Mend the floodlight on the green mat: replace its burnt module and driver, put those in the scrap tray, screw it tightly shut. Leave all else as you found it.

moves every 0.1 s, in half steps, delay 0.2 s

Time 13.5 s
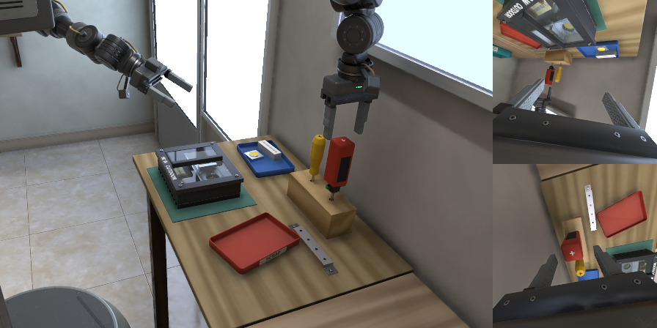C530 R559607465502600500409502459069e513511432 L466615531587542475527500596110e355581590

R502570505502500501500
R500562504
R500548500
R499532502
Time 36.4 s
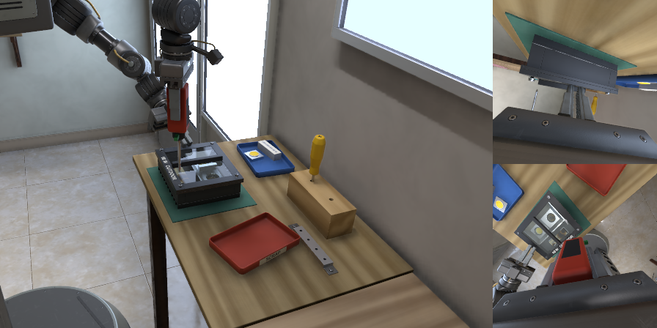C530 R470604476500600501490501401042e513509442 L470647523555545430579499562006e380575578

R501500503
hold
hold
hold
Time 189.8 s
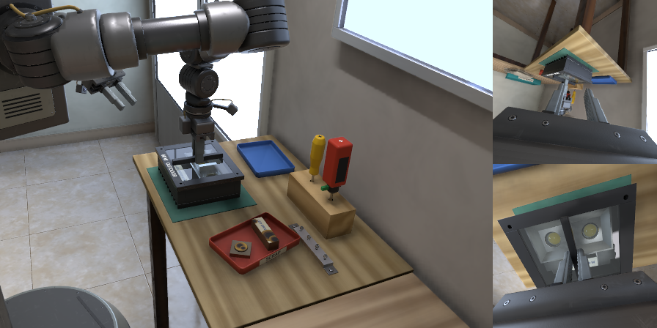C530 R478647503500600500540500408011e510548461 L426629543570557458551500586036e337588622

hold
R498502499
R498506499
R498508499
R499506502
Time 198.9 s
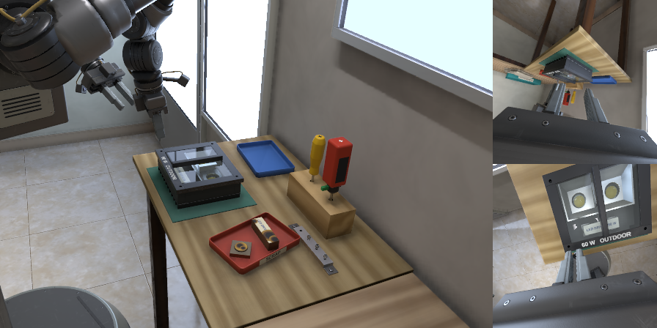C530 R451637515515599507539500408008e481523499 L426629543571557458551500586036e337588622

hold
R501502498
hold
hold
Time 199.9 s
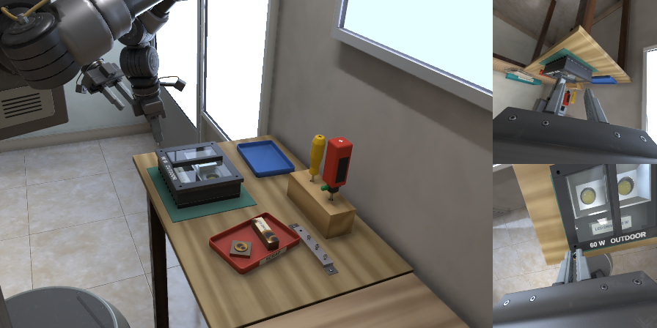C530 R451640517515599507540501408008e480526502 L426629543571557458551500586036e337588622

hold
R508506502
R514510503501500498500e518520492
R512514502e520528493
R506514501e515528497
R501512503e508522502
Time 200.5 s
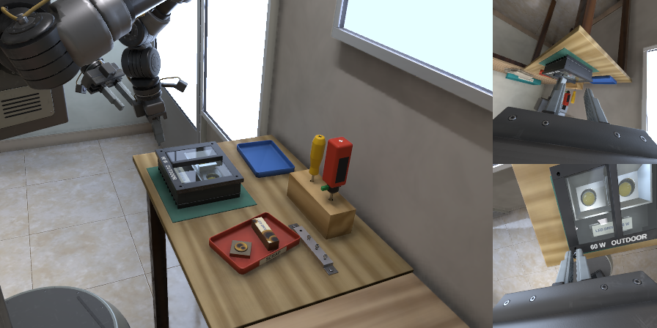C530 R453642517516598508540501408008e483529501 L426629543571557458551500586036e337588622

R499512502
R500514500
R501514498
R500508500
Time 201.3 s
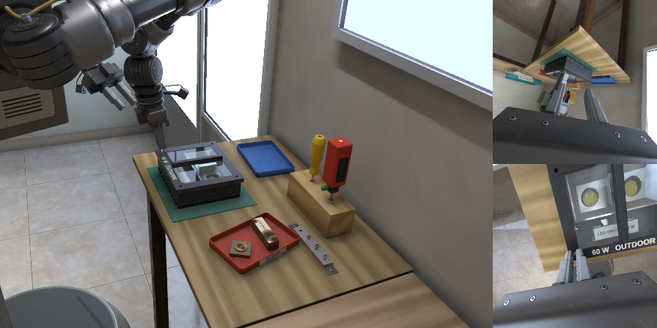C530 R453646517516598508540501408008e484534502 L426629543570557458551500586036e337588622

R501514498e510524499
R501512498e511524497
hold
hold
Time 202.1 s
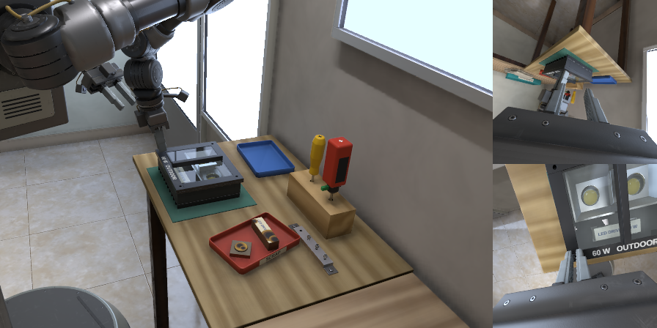C530 R453648517516598508540501408008e485538501 L426629543571557458551500586036e337588622

hold
hold
hold
R500494500
R504488497
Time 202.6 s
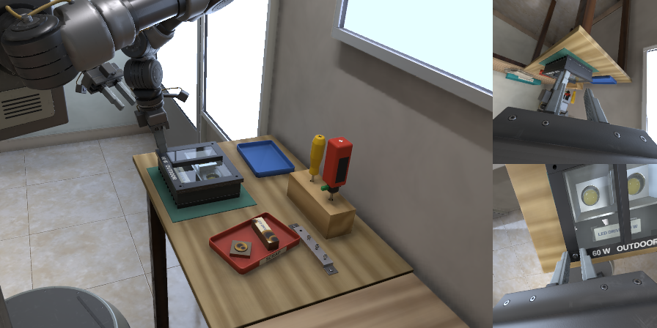C530 R453648517516598508540501408020e485538501 L426629543571557458551500586036e337588622

R521478482499500502500
R545470466
R567470450498500503500e569484401
R580474440498500503503e579500377
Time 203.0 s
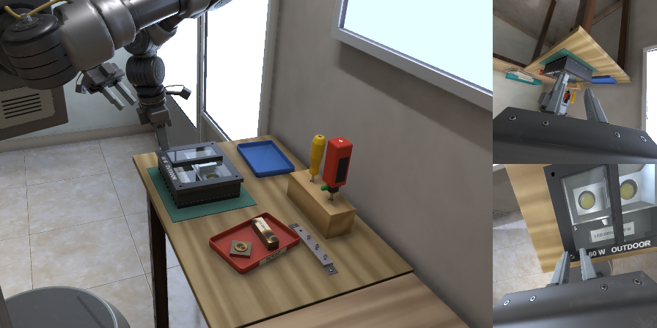C530 R459643513515599507540501408020e490534495 L426629543571557458551500586036e337588622

R586478434497500505500e574504360
R586478434e566512351
R586478436498500503500e554514347
R587478434498500503500e535508352
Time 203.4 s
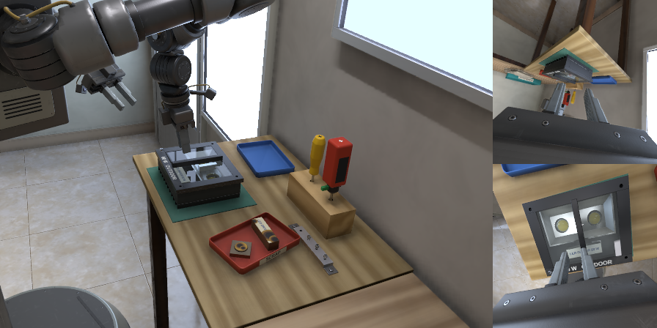C530 R474639501512599506540501408023e505535467 L426629543570557458551500586036e337588622

R587478434498502503500
R586478434498500503500
R586476436497500505500
R586476436
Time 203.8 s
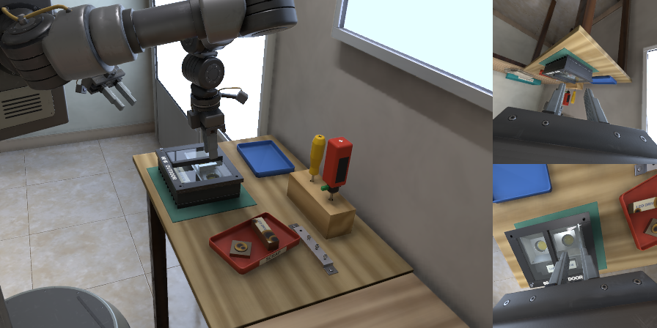C530 R492634488509599505540501408023e510536438 L426629543570557458551500586036e337588622

R586476436496500503500e488502404
R585478435496500503500e484502418
R585478435498500503500e483506428
R587478434498500503500e484506436
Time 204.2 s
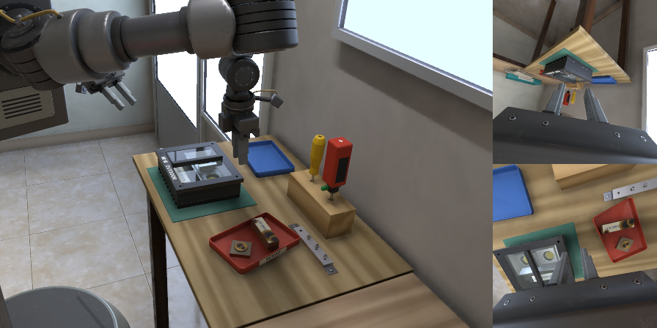C530 R509630475506600503540500408023e508537417 L426629543571557458551500586036e337588622

R587476434496500503500
R586478436496500503500
R586486436495500504500
R583500439
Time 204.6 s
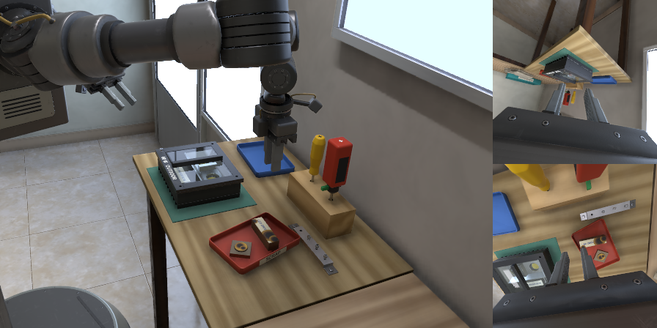C530 R527625461503600502540501408023e505539406 L426629543570557458551500586036e337588622

R574534445498500503500
R559568457
R540594470e514550512
R526604482498500499500e514560512
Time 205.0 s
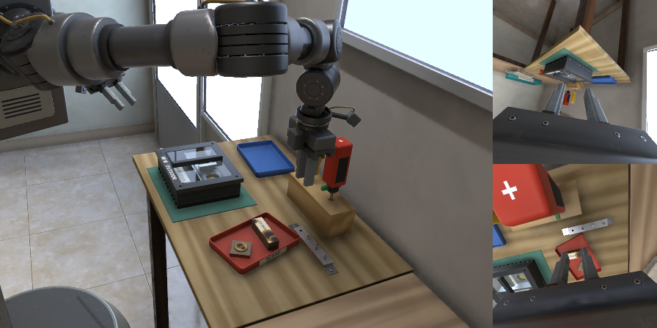C530 R542631450500600501540501408023e505543405 L426629543571557458551500586036e337588622

R514602492e513564514
R506592497e510554515
R503570499e506544510
R500548500e503536504
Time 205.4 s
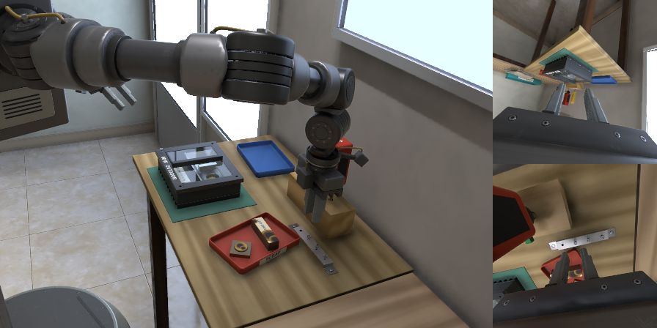C530 R546653447499600500540500408023e508555408 L426629543570557458551500586036e337588622

R499524502
hold
R499500502
hold
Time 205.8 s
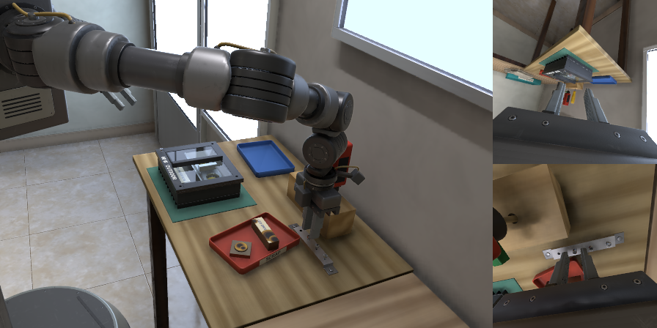C530 R546658447500600500540500408023e508559408 L426629543570557458551500586036e337588622

hold
R500512500
R500524500500500500484
R498520499
R500508500
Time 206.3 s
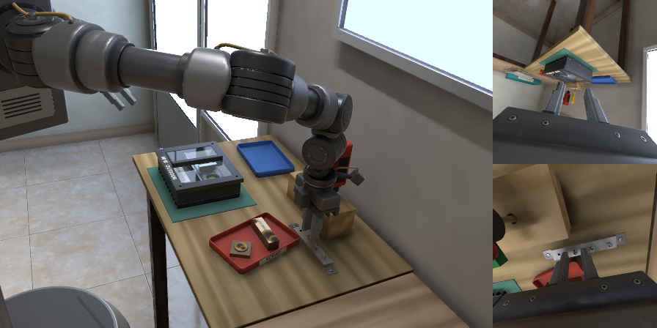C530 R546660447500600500540500408023e508560409 L426629543570557458551500586036e337588622

hold
hold
hold
R500500500500500500497
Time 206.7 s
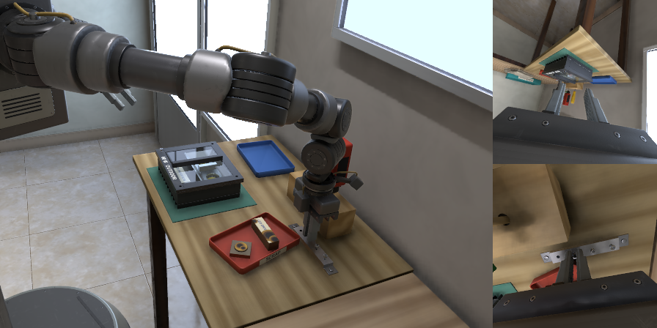C530 R546661447500600500540500408008e508561409 L426629543571557458551500586036e337588622

hold
hold
R500486500
R500474500
R499464502
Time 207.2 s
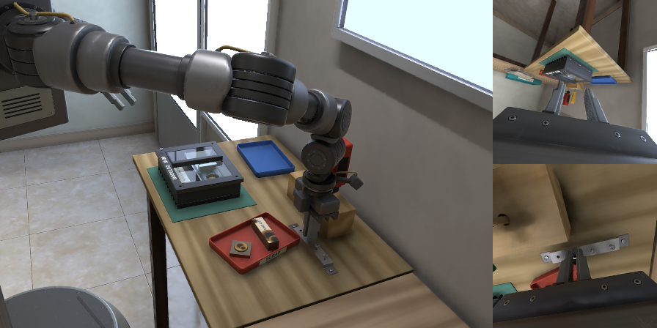C530 R546661447500600500540500408008e508560409 L426629543570557458551500586036e337588622

R497460501
R499446502
R499430502
R497412505
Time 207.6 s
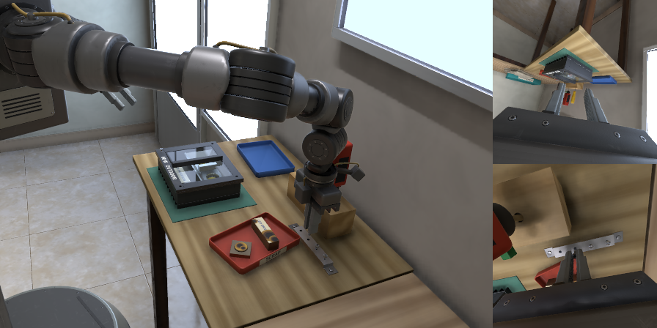C530 R546653447500600500540500408008e508557407 L426629543570557458551500586036e337588622

R491398511
R485396519e495444504
R478402531e495430513
R464422551e498438524
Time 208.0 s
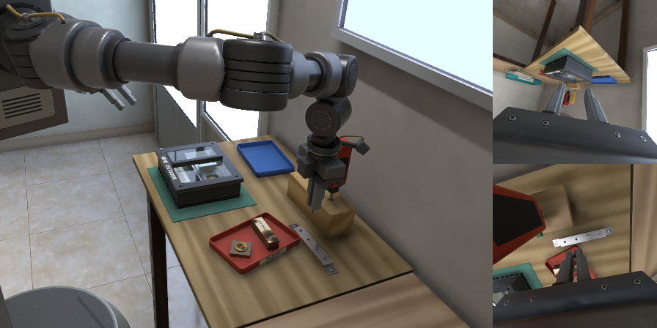C530 R545635449500600501540500408008e506549405 L426629543570557458551500586036e337588622

R451448567e501448535
R442482578e507466545
R441508584499500502500
R437524586
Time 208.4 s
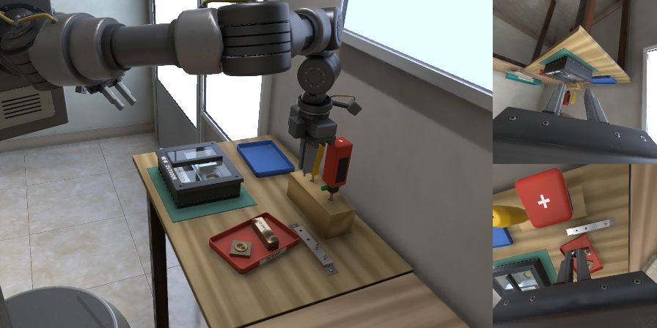C530 R537621460501600500540500408008e506538411 L426629543571557458551500586036e337588622

R437526586
R437526586
R439526587e511498575
R437526586
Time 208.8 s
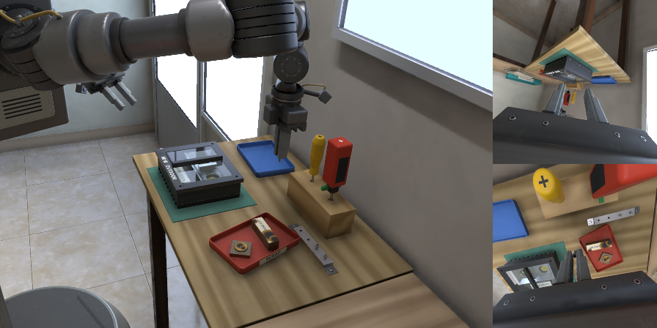C530 R523626479500600499540499408008e509538424 L426629543570557458551500586036e337588622

R437524586
R437524586
R440524586
R438524585
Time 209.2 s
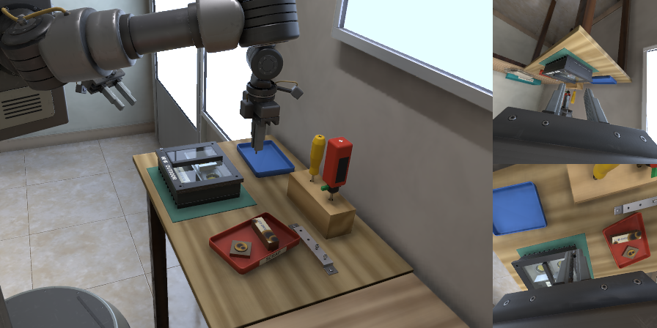C530 R512630495500600499540500408008e511539441 L426629543571557458551500586036e337588622

R438524585e487508596
R437524586
R440524586
R444524579
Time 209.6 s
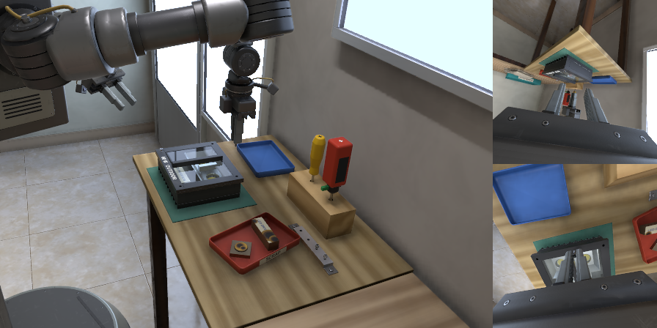C530 R498636515500600499540500408008e508541461 L426629543570557458551500586036e337588622

R452520569
R462514552
R473510535
R487504518
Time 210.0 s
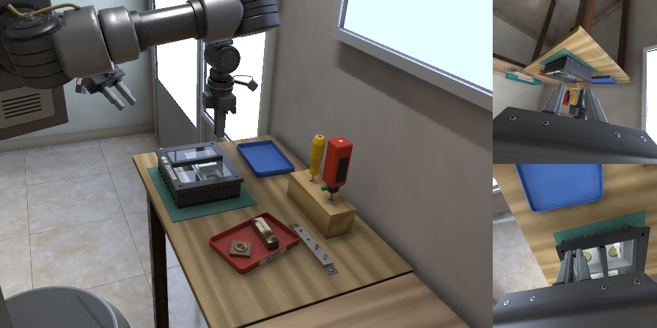C530 R488640529500600499540500408008e504545477 L426629543570557458551500586036e337588622

hold
R500500500
hold
hold
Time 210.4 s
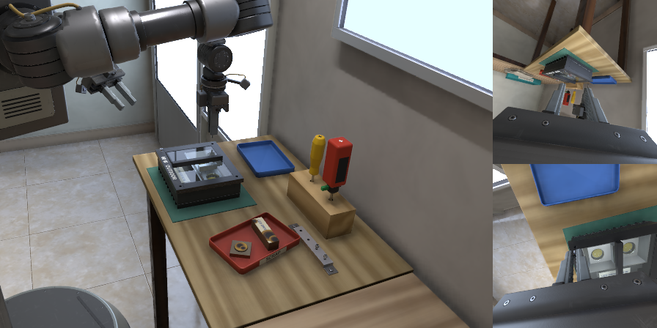C530 R486641532500600500540500408008e503545479 L426629543570557458551500586036e337588622

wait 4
R501510498
R501518498
R501520498
R500516500501500498500
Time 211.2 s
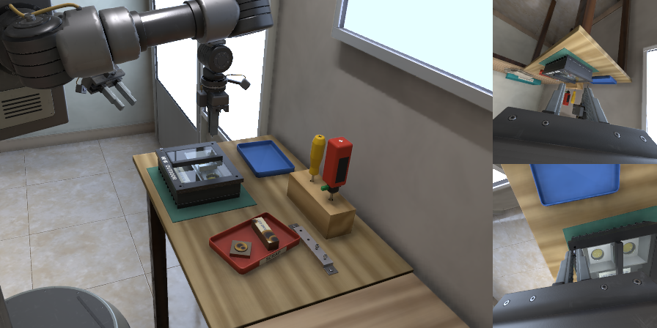C530 R486642531500600500540500408008e503547479 L426629543571557458551500586036e337588622

R500514500
R500512500
hold
hold
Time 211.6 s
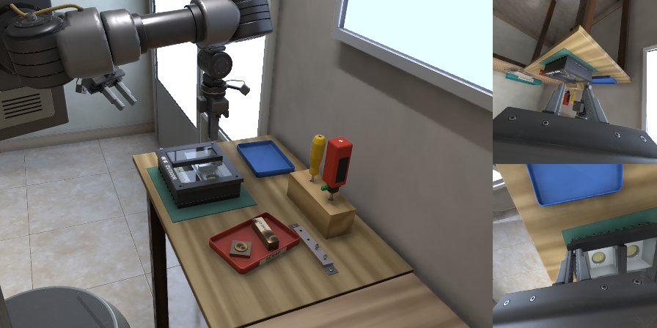C530 R486646531501600500540500408008e503549480 L426629543570557458551500586036e337588622

hold
R498508499
R498514499
R500512500
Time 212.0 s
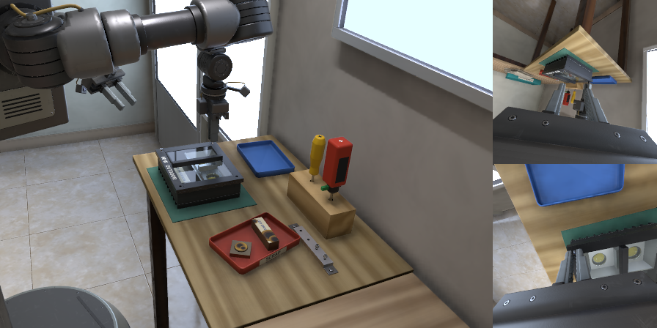C530 R486647531500600500540500408008e503549480 L426629543571557458551500586036e337588622

hold
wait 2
R500498500500500500512
hold
R500500500
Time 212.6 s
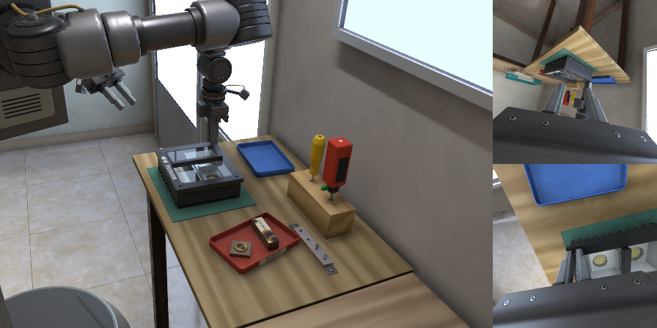C530 R486648531500600500540500408008e503551480 L426629543571557458551500586036e337588622

hold
hold
hold
R500494500e495486504
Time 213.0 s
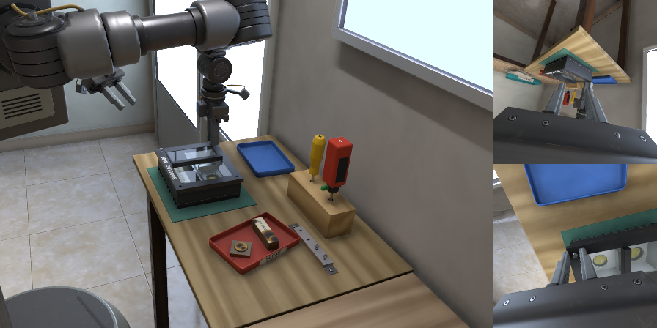C530 R486648531500600500540500408020e503551480 L426629543570557458551500586036e337588622

R499484497e498482499
R496466482
R493454459
R493464427
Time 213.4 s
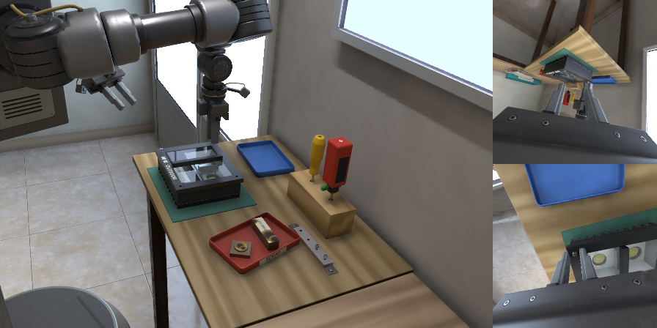C530 R486644529501600500540500408020e503547479 L426629543570557458551500586036e337588622

R491484403500500500503
R488502390
R488512387
R489516388e521508413
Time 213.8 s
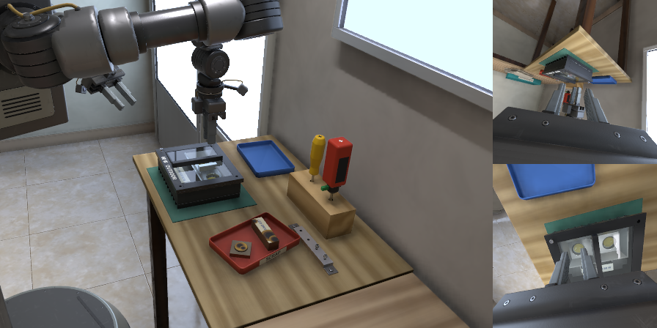C530 R484640512501600501540500408023e508544464 L426629543570557458551500586036e337588622

R491516389e516508410
R502516391e513512399
R515518392e508516392
R532516394e501520381
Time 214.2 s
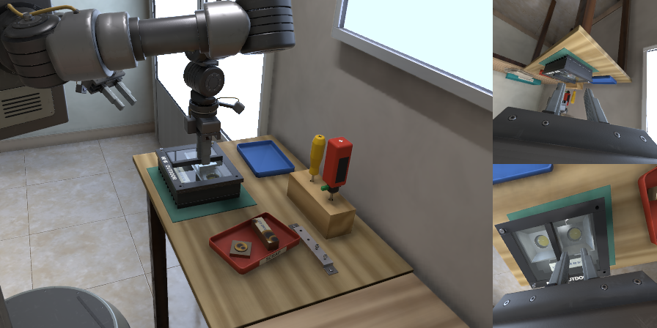C530 R483644490501600501540500408023e512547445 L426629543570557458551500586036e337588622

R544518401e494522373
R559518407
R571516418
R582516427
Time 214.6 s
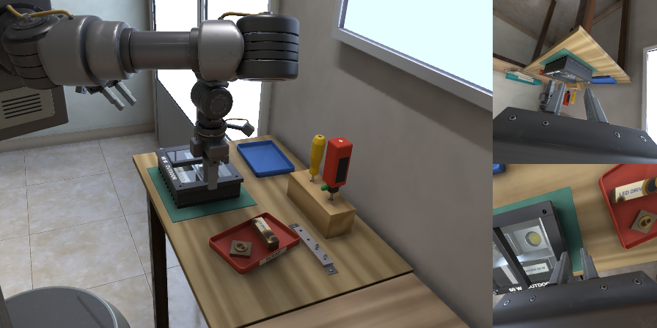C530 R493648468500600501540500408023e511551419 L426629543570557458551500586036e337588622

R591516436
R597514447
R598512452e486502464
R601512456e491508479
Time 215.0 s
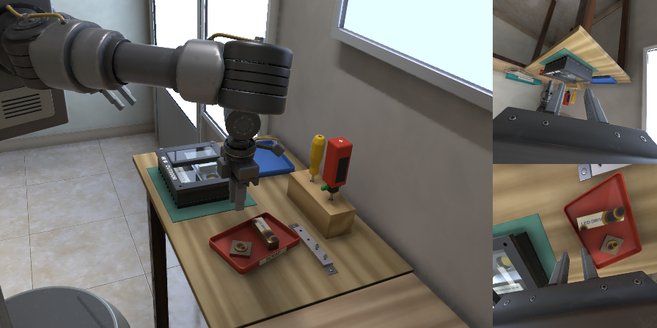C530 R509651456500600500540500408023e506555402 L426629543571557458551500586036e337588622

R604512458e496514491
R603512459
R603512459
R596512464
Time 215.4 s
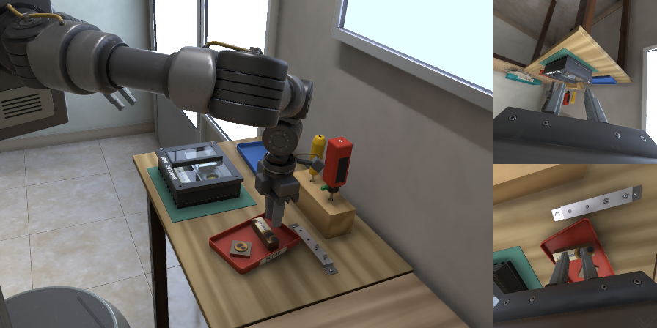C530 R530653447500600500540500408023e504557399 L426629543571557458551500586036e337588622

R584510469
R563514478
R538516485
R517512494
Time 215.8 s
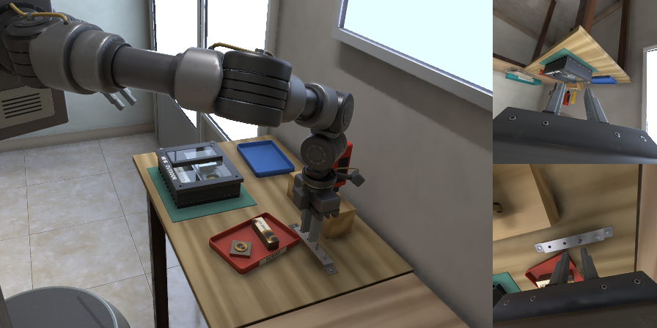C530 R547656440500600500540500408023e506558404 L426629543570557458551500586036e337588622

R507504499
hold
hold
hold
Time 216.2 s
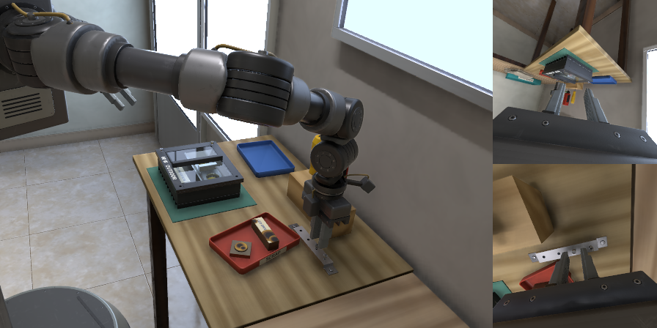C530 R549657439501600500540500408023e507559405 L426629543570557458551500586036e337588622

hold
R497514501499500502500
R496524503499500502484
R498520503
hold
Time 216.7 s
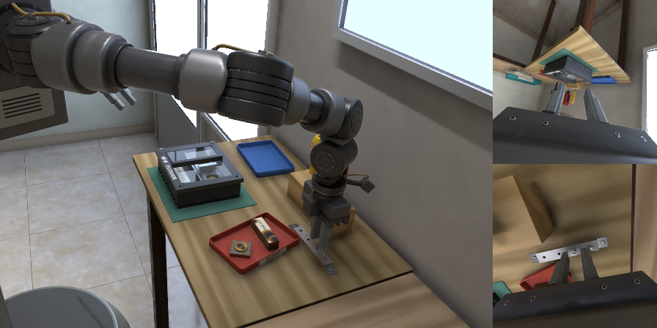C530 R549659439500600500540500408023e508560406 L426629543571557458551500586036e337588622

R500500500
hold
hold
hold
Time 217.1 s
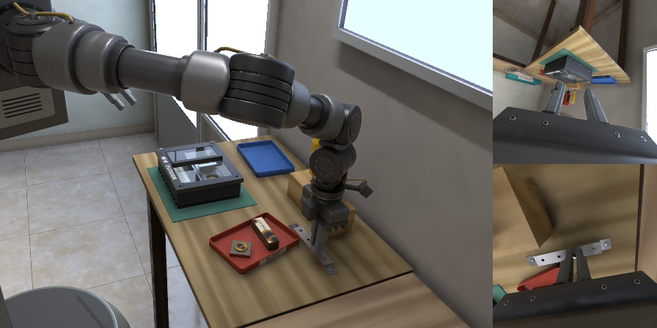C530 R549661440500600500540500408008e508561407 L426629543571557458551500586036e337588622

R500488500
R500474500
R500464500
R495464502
R472468509
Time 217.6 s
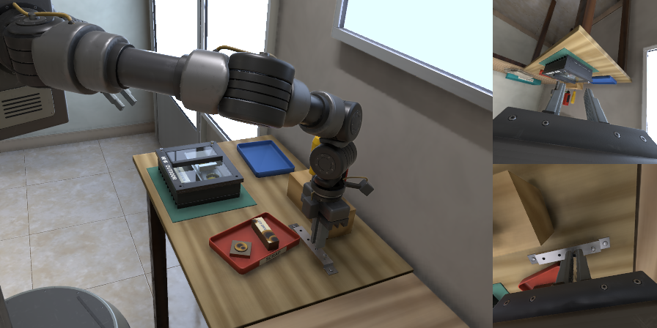C530 R549658440500600500540500408008e507559405 L426629543570557458551500586036e337588622

R446472518
R419478526
R404482531
R396488533
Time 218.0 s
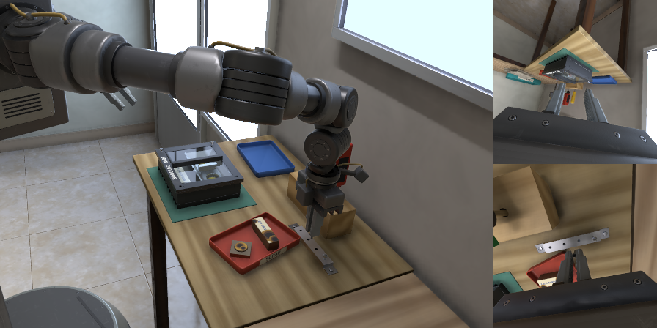C530 R542651442500600500540500408008e505557400 L426629543570557458551500586036e337588622

R397488536
R398488539
R397488541e506488515
R398488543
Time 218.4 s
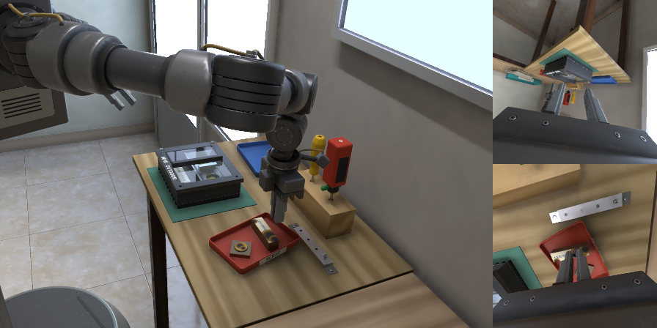C530 R519648450501600500540499408008e503557396 L426629543570557458551500586036e337588622

R400486547
R402486548
R404486549
R403484551
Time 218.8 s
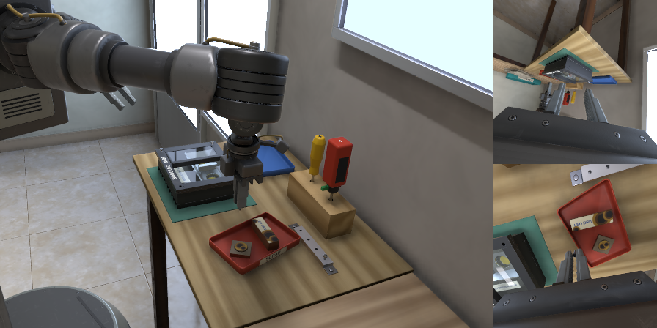C530 R501646458501600500540500408008e507555404 L426629543571557458551500586036e337588622

R408484549e524478601
R440490533
hold
hold
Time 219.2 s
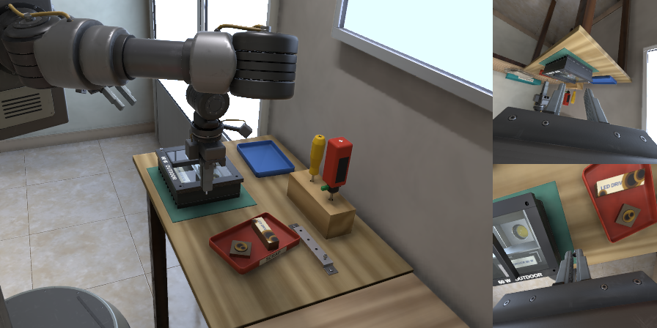C530 R482643468501600500540500408008e511551421 L426629543570557458551500586036e337588622

R501502498
hold
hold
R499500502 L499502502
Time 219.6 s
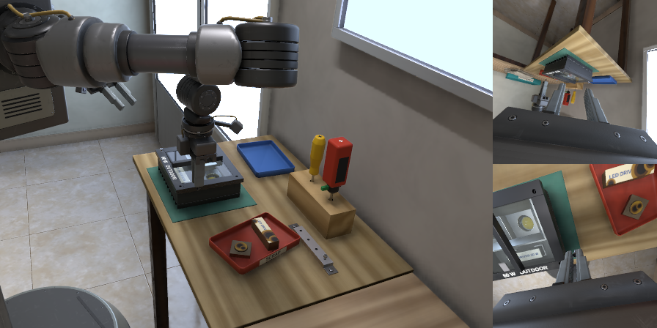C530 R481643468500600500540500408008e511551422 L426629543570557458551500586036e337588622

Re501498503 Le495498497
Re503494504 Le491496495
Re503490506 Le489494491
R500502500e503490506 Le487496490
